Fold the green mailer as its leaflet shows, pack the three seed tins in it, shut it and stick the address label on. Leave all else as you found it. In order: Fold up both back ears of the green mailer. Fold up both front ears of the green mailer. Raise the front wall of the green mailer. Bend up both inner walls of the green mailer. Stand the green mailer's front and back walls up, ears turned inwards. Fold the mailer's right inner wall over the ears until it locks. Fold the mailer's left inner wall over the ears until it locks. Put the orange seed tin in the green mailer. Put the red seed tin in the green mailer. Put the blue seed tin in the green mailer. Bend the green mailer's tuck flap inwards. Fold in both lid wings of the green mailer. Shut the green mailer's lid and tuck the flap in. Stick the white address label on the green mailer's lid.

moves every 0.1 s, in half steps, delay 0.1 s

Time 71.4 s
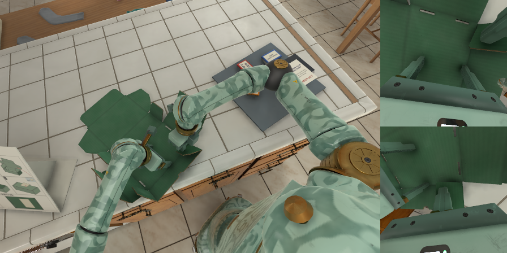C565 R485669308483597481563526574000e560620350 L462680305523594526576500435090e432634222

R518480541520500531500
R530484544521500535500
R537492537517498534500
R542502528510496530500
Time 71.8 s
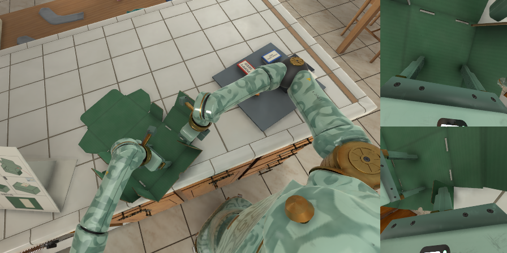C565 R489666316462592493557529577000e572621353 L462680305523594526576500435090e432634222

R542500523503496523500
R530454524
R508410528500500500500
R472414548501502484500 L501508499
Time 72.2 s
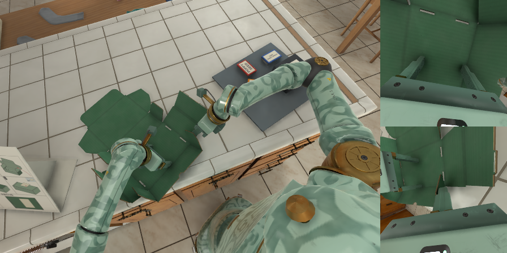C565 R497659322450587494551535579000e590623354 L462680305522594526576500435090e432634222

R438440570502504473500 L501502499
R419460580502506470500 L503490500
R415470579503506472500 L506476503501500499500
R409486576507506479500 L514474514506500497500
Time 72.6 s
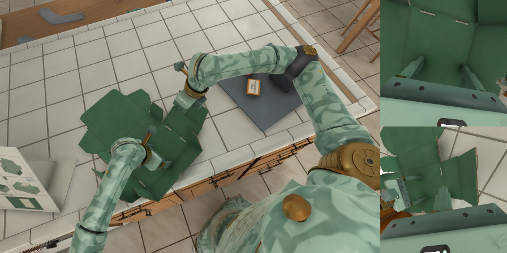C565 R483647337467594496558524578000e575611354 L463679306522594525576500435091e432633222

R402506575513506487500 L521484524509500494500
R398524570517504494500 L524496530509500492500
R397536566518504499500 L525498531509500492500
R404554553517504500500 L525498528509500494500
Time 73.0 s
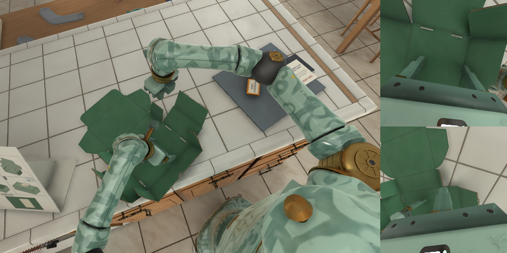C565 R462650353476597505562512577000e550608347 L467676311527591531576500435091e433634225

R416572538517504500500 L528498528510500493500
R441596514517504497500 L527500530510500493500
R463606494516504496500 L523498528509500492500
R483570491 L514498517
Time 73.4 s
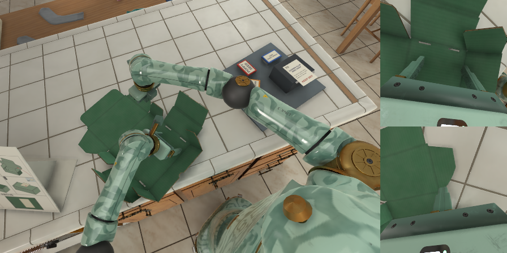C565 R446667359479597515565502576000e529614332 L473676318532588536576500435091e436636228

hold
R499500499 L503498500501500501500
hold
hold
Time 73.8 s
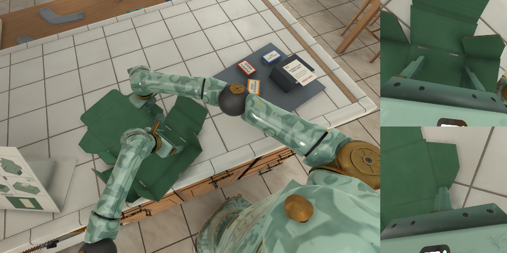C565 R445673358479596518565500576000e526618328 L474676319533587538576500435091e437637230

hold
hold
R504498499 L501510499
R506500497 L499522499
R507500499 L499526501
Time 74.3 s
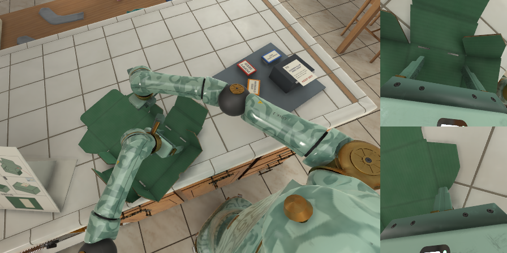C565 R445673358479596518565500576000e527619329 L474678319533587538576500435091e438639229

R508496497 L499524501
R513486490 L500514500
R518476487
R521470487499500499500
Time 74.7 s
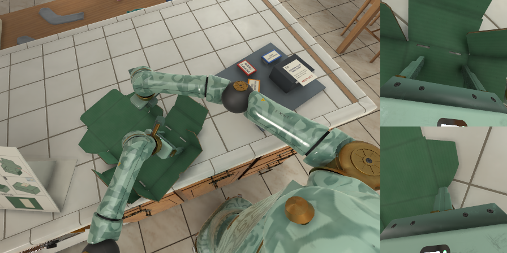C565 R447672357479596518565500576000e530619331 L474680319533586538576500435091e438640229

R521468485497500497500e518480521
R521468482496500496500e517476517
R526470477
R530478476496500496500
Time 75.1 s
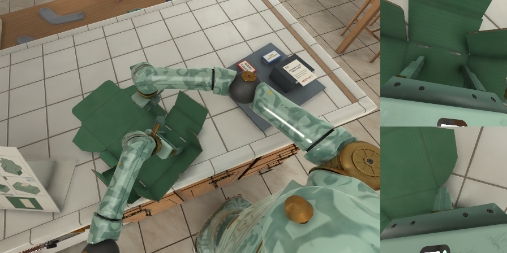C565 R452664353480596517565500576000e536614338 L474680319533586538576500435091e438640229

R530482473
R531486472496500496500
R531490469494498494500
R531496469
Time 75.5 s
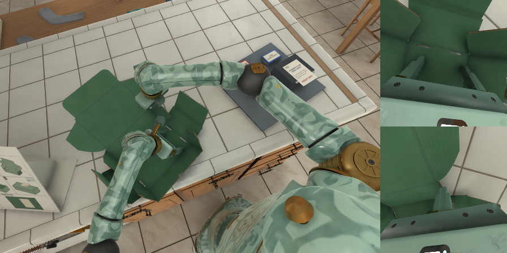C565 R457660349481597516565500576000e540612341 L474680319533586538576500434091e438640229

R531500469496500496500
R531506469
R528508472496500496500 L497508497
R517508480 L483472480
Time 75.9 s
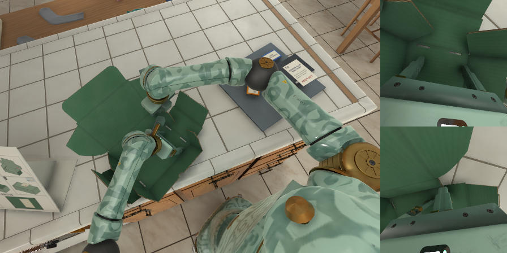C565 R464659342483597515565500576000e545610344 L474680319533586538576500434091e438640229

L466430460497498503500
R501504496 L458408443494500508500
L455412432487500516506
L449426421479498524500
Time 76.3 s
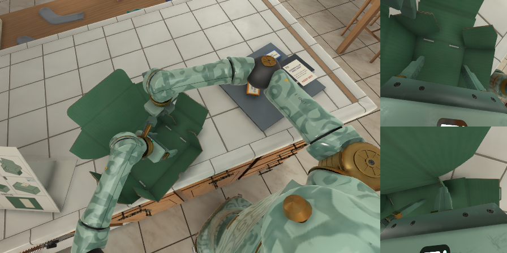C565 R466659340484598514565500576000e547610345 L467668312530588537576501435091e432632223

R501504499500500500500 L444438409472498531503
L442454399470500532500
L444468392472498531500
L447486387473498530500
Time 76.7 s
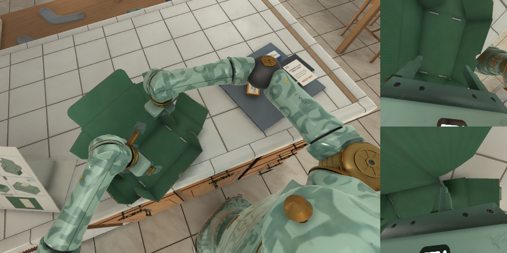C565 R466659340484598514565500576000e547610345 L456654293511597521576505436100e426614215

L452502392476498524500
L472506432486500514500
hold
L500500497496500501500
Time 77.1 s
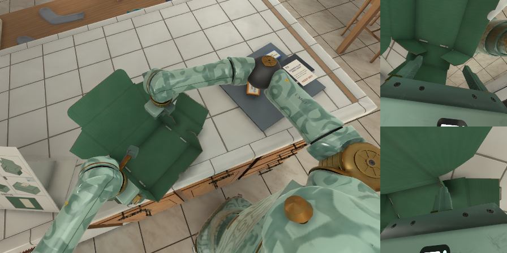C565 R466659340484598514565500576000e547610345 L446653273494600507576509435100e423606203

hold
hold
L499516501
L499530504
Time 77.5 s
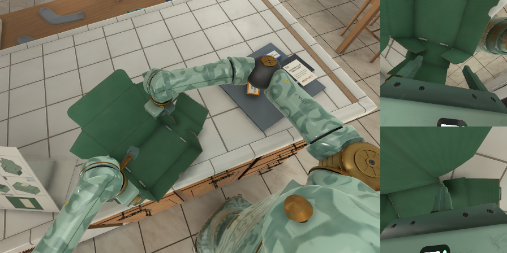C565 R466659340484598514565500576000e547610345 L446653273494600505576508435100e423606203

L500530503
L501522501
hold
L500504500
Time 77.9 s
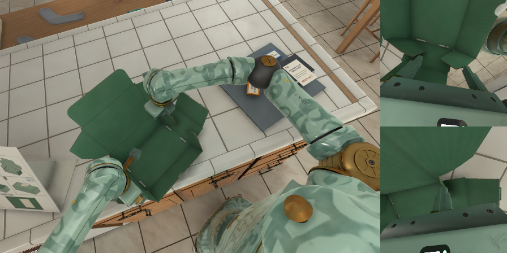C565 R466659340484598514565500576000e547610345 L446659273494600505576508435100e423609204

hold
hold
L489504508499500499500e500512503
L480504517
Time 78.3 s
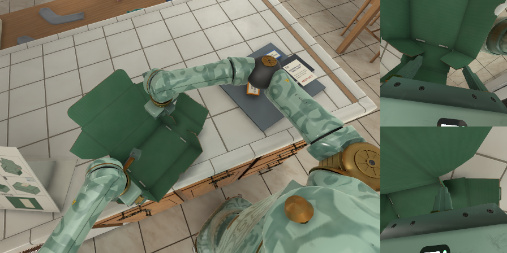C565 R466659340484598514565500576000e547610345 L446659273495600504576507435100e423609204

L476504521499500499500
L474506523
L474506523503500503500
L476508521504502504500
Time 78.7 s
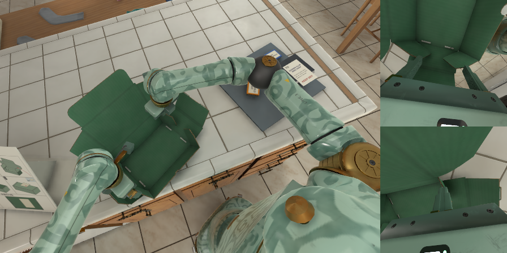C565 R466659340484598514565500576000e547610345 L441659277497600502575504434100e423611207

L476512521503502503500
L479514518500500500500
L486514511499500499500
L494514506499500499500
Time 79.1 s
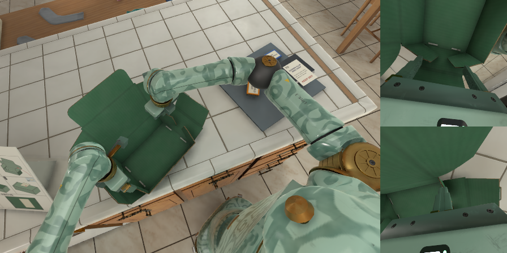C565 R466659340484598514565500576000e547610345 L436660281499600501575502434099e424612210

L499512501496500499500
R500498500 L501512499496500499500
R508460497492500500500 L500512500
R521422493483500500500
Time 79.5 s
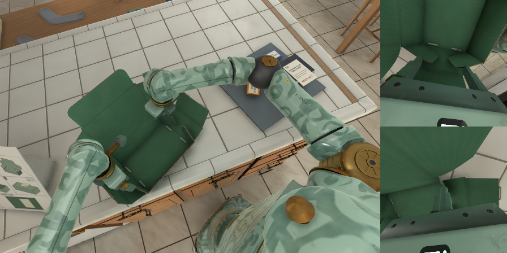C565 R467658340484598513565501576000e547610345 L436660282501600499575499434100e424612211

R548416489467500501500 L503512500
R572432490455498503500 L506512503
R582456517456498507500 L508512506
R580478547465498510500 L508512506499500499497
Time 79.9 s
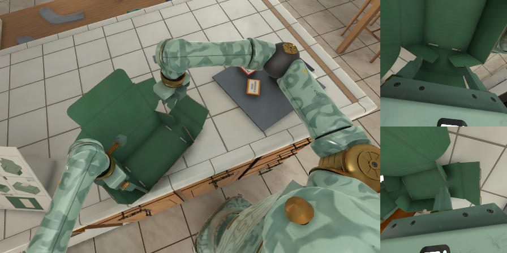C565 R478642338482598488564521574000e557603350 L436660282500600500575499434099e424612211

R576494565473498513500 L508512506
R568510571477500514500 L507512504
R546542552483500514500 L507512504
R524574527486500511500 L507512504
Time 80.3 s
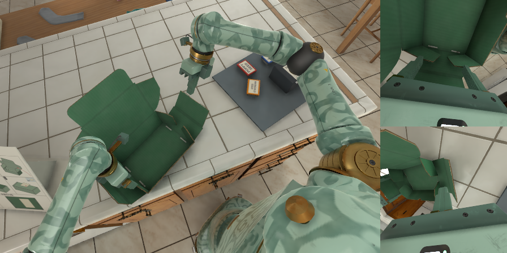C565 R495644353471590468560543568000e580612355 L438660284501600499575499433096e425611213

R501594501490500507500 L507512504500498500500
R487592487494500506500 L507512504
R477548477504500501500 L504512504500500500497
R473498473514500497510
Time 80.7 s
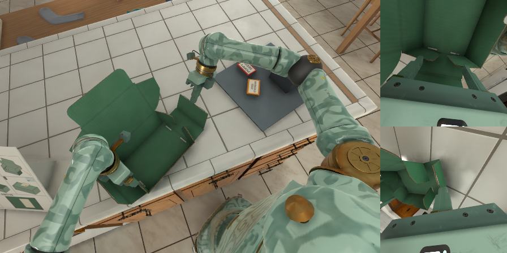C565 R493661351468588464558548566000e582621354 L439660285501600499575499434096e425611214

R469474469520502497508 L500514500
R468472467520502500518 L501512501
R468474470521502504500
R468476470523500509507 L501514501500500500496
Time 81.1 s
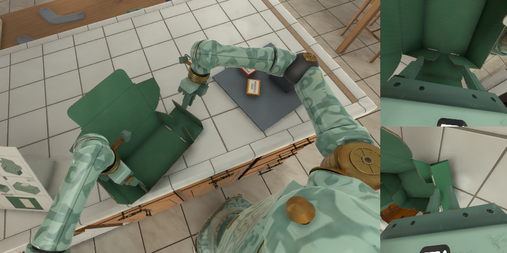C565 R487655345467592479559537572018e577617354 L439660285500600500575499434093e425611215

R470484473520500509500 L501516501
R475494477516502507507 L501518499500498500487
R476498479516502507500 L501522499
R477498480516500507509 L501520499500500500487
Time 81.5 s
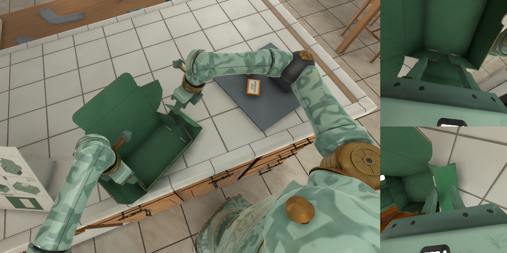C565 R482653340462592491557531576032e574616354 L439661285500600500575500434075e425612215

R479500479516500507500 L501524499
R477502477517502509508 L501520499499500501489
R476506479517504509500 L500524497500500503500
R479506482514502509500 L500520497501500501490
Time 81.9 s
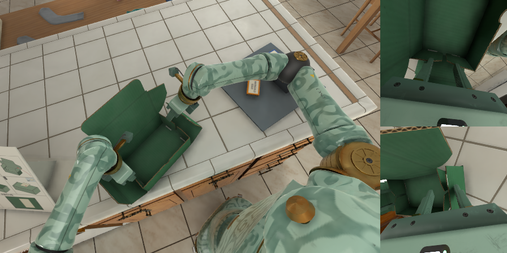C565 R477653335456590503557525579050e571616354 L439663286499600501575501434050e425613215

R487504487508502506500 L500522497
L500516500
hold
hold
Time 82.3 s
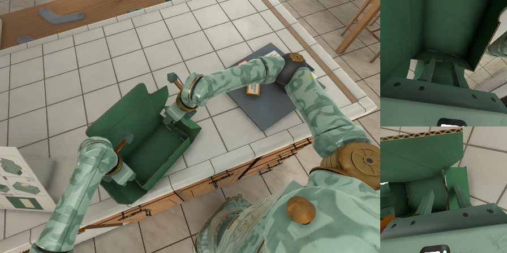C565 R475654333453588509557522579050e568617353 L439663285499600501575501434040e425614214

hold
R507466510
R515434521496498499503
R528440531480494503500
R538462538463492508504
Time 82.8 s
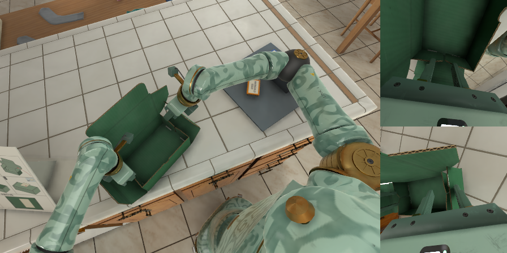C565 R478645336453588506556525579053e573612354 L439663285499600501575501434040e425614214

R545494545449488511500
R549518547438486514504
R548532545433486515500
R542538543432486517500
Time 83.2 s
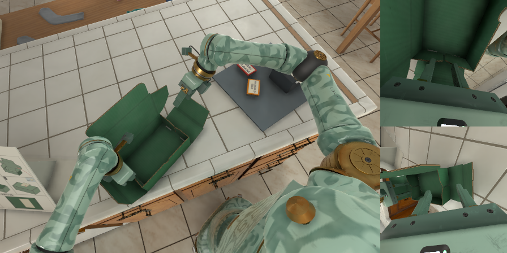C565 R488645345447578466546559566061e588621354 L439663285499600501575501434040e425614214

R530552533438490520500
R517562520446494520500
R507544507469498511500
R500516500490500504500
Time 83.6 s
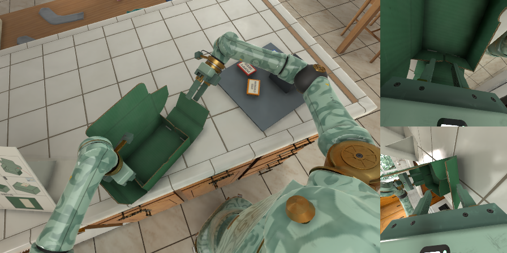C565 R494654351442551436532586539061e590631352 L439663285499600501575501434040e425613214

hold
hold
hold
hold
hold
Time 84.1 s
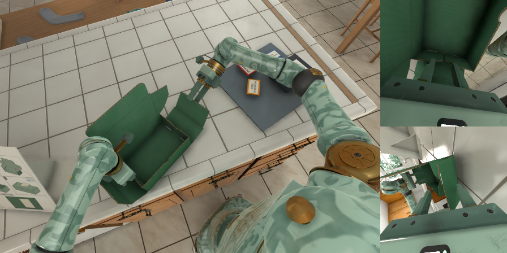C565 R494656351441547434531588535061e590633352 L439663285499600501575501434040e425614214

R497502503
hold
hold
hold
R518506524499498501500e499514496
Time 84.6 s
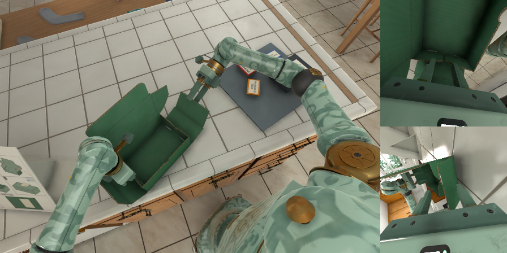C565 R494657351441547434531588535061e589633352 L439663285499600501575501434040e425614214

R535516544e499524493
R527538533496500501500e493538487
R504554507496500501500e486546483
R483548483496500501500e484540484
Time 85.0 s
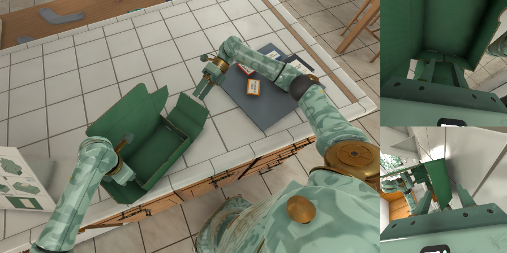C565 R498664357441544432529590533061e588640349 L439663285499600501575501434040e425613214

R470530470497500503500
R466518463497500503500
R463512460497500503500
R466508463499500501500
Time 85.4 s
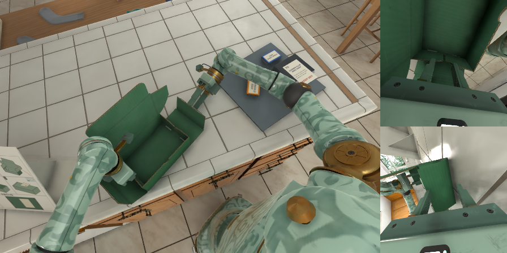C565 R493668351440541431527591531061e585645347 L439663285499600501575501434040e425614214

R469504466500500500497
R472502469
R473500470500500500494
R476490476
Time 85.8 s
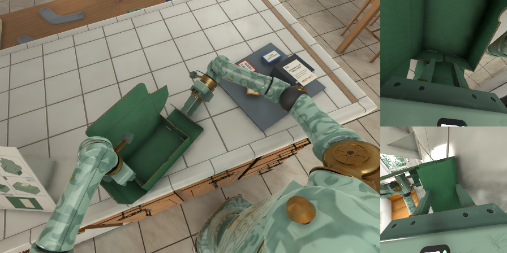C565 R486668343440540431527591531052e583647346 L439663285499600501575501434040e425614214

R477480477501498499497
R475478474507500493500
R473482470514500489500
R473486470523500486500
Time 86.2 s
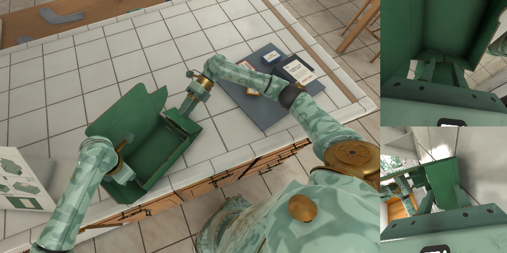C565 R483664340442550435533587537050e581644347 L439663285499600501575501434040e425613214

R476490473527500487500
R483496480518500493500
R489502489506498500500
hold
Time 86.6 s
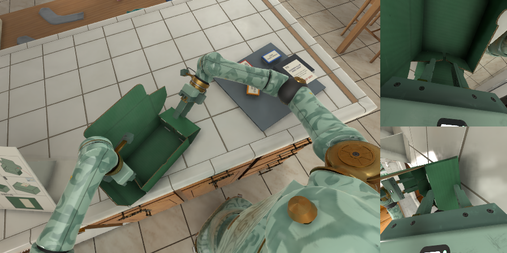C565 R481662337446563444539578550050e579640349 L439663285499600501575501434040e425614214

hold
hold
R507492510489498503504
R523484531482498504508
R534484545483500506500
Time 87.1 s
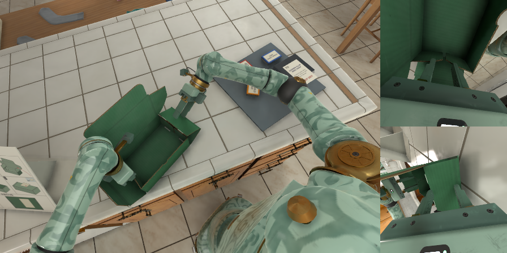C565 R482661339446560440537580547058e580639349 L439663285499600501575501434040e425614214

R539492548486500508504
R538508544486500511500
R532524538487500510500
R520542526490500507500
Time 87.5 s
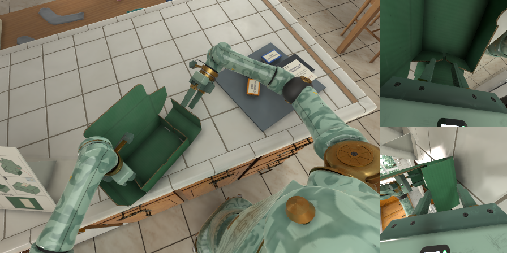C565 R490660348443550435533586538062e584640349 L439663285499600501575501434040e425614214

R508552511491500506500
R501536501
R499512501
R499502501
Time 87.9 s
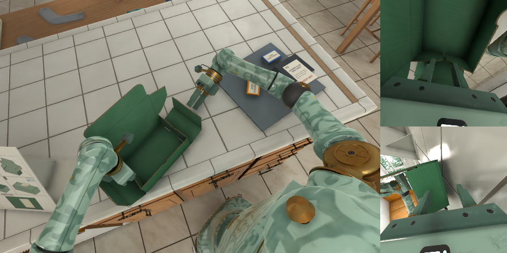C565 R493668351441543432528590533062e585644347 L439663285499600501575501434040e425613214

hold
R496502499500500500504
R484502487497500503500
R473502473494500506500
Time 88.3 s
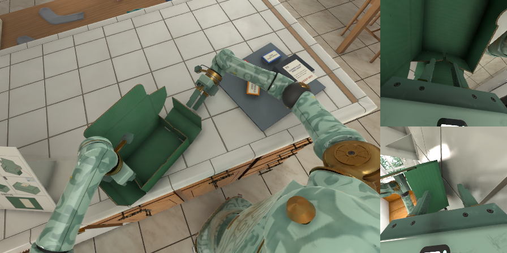C565 R491669350441542432528591532066e584645347 L439663285499600501575501434040e425613214

R470502467494500506500
R472502469496500504503
R475500472
R476500476
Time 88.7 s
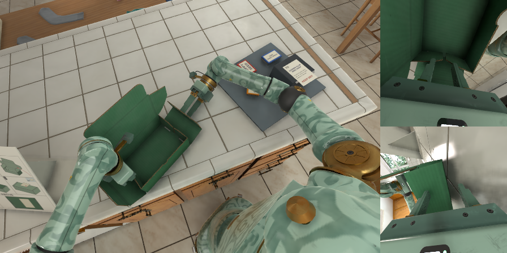C565 R485669343439538430525592529069e582648345 L439663285499600501575501434040e425614214

R476500476497500500500
R477500477497500500495
R483492483501500499500
R489484489506500497490
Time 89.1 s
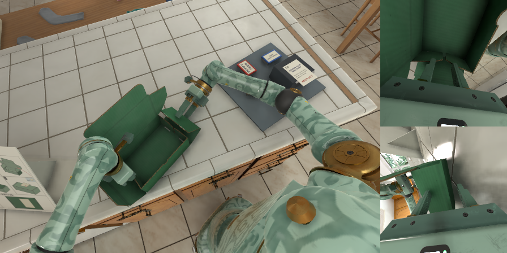C565 R481669339439538430525593528064e580649345 L439663285499600501575501434040e425614214

R490480490510500493500
R489478489516500487496
R486484486527502482500
R483488486534502483500
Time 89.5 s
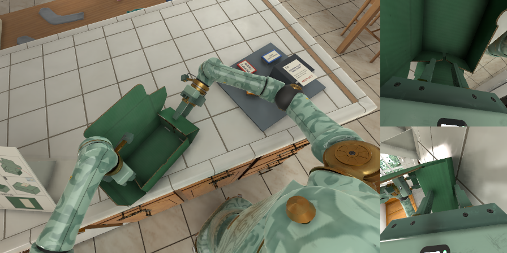C565 R479664336443552436533585540050e578644347 L439663285499600501575501434040e425613214

R489492491524500490500
hold
hold
hold
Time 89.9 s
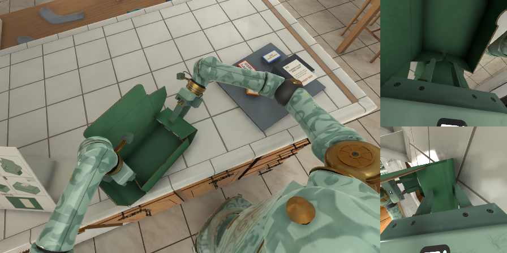C565 R478663334446561443537579549051e577641349 L439663285499600501575501434040e425614214

hold
R492496494518502496500
R484492487540504492500
R480488483547506490500
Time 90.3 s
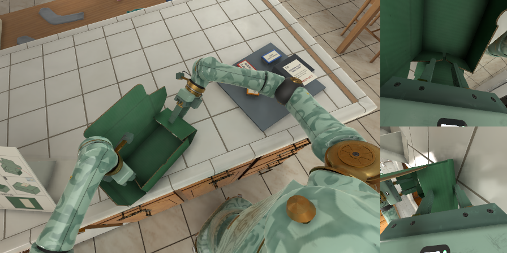C565 R477663334447568449539573556051e577640349 L439663285499600501575501434040e425614214

R480490483547508490500
R480494483545508492500
R479496484545510492500
R477498486545512492500
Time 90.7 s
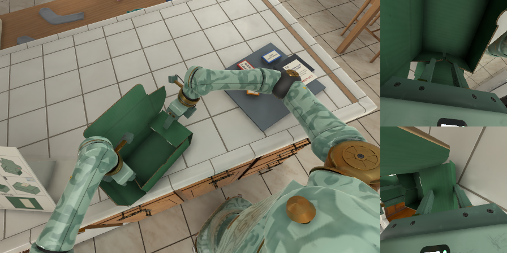C565 R472661329450585484549542576051e569631351 L439663285499600501575501434040e425613214

R477500486541512493500
R484500490524508496500
R493502493507502499500
hold
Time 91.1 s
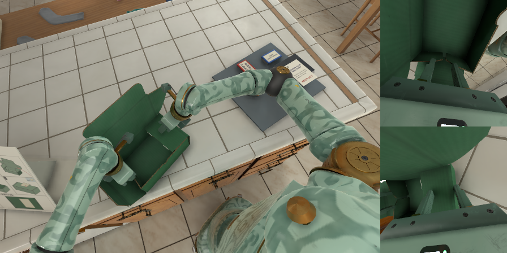C565 R470660328452588505555525580051e563627350 L439663285499600501575502434040e425613214

hold
R496508499507502496507
R493516499516506490500
R490530499514506489497
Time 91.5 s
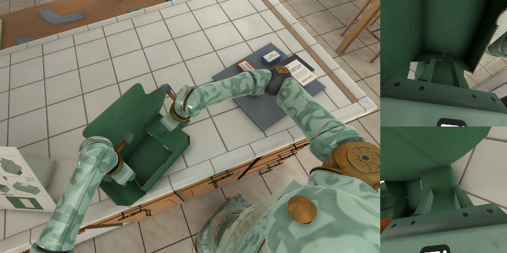C565 R469660327455588511557519580057e560626349 L439663285499600501575502434040e425614214

R492544500511506489488
R494542503511508489500
R499540501513508487494
R500540503511508489500
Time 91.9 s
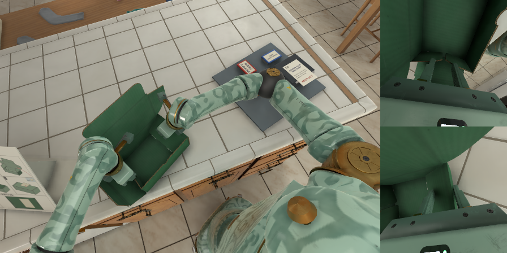C565 R469667328462590521562508578042e556626348 L439663285499600501575501434040e425613214

R499542501507506490500
R501532507
R506518509500500497492 L497514500
R508510511 L497512500
